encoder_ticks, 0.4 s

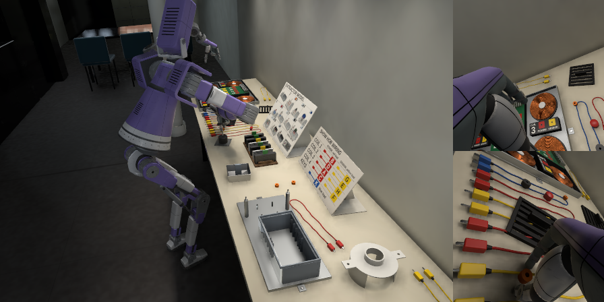R joints 82 26 -95 115 18 -67 65, 397 52 15, 0 0 -100, 82 57 0, 14, tips 15 26 125, 15 67 125, 6 44 74, -10 40 66. L joints 124 69 -72 101 82 -79 24, 543 318 366, 0 0 -100, -99 15 0, 59, tips 15 4 125, 15 -96 127, 6 -44 74, -10 -40 66. Torso joints 404. Base. Camera -647 -1437 883, 50 71 -49, 79 -61 -6
2976,2349,972,3354,2257,1285,2785,14,15,26,125,15,67,125,6,44,74,-10,40,66,3457,2833,1229,3202,2979,1154,2322,59,15,4,125,15,-96,127,6,-44,74,-10,-40,66,404,0,0,2048

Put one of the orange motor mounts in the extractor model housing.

2975,2349,971,3352,2255,1287,2785,5,15,33,124,15,61,125,6,44,74,-10,40,66,3457,2832,1229,3201,2979,1154,2321,34,15,-15,124,15,-78,125,6,-44,75,-10,-40,66,404,0,0,2048
